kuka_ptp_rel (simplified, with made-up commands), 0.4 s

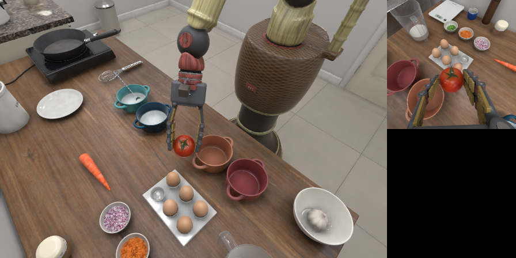R joints -1 32 11 106 79 20 68, 708 102 139, 43 34 -84, 63 -77 1, 63. Torso joints 251. Camera 938 374 643, -44 -45 -78, -73 68 2

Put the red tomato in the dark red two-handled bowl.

PTP_REL {A1 -10.27, A2 2.15, A3 -8.27, A4 4.51, A5 -31.69, A6 -1.18, A7 32.51}
GRIP(62.0)
